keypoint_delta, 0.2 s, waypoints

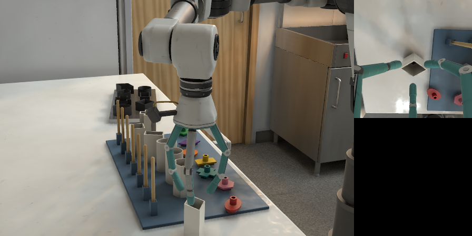R 36 452 822, 0 100 0, 20 0 98, 53, tips 0 -33 199, 28 16 199, -29 16 199. Base. Camera 1425, 0 34 94, 100 0 0

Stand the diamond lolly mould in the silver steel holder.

R504519505502499499500499499t500500500i500500500m500500500
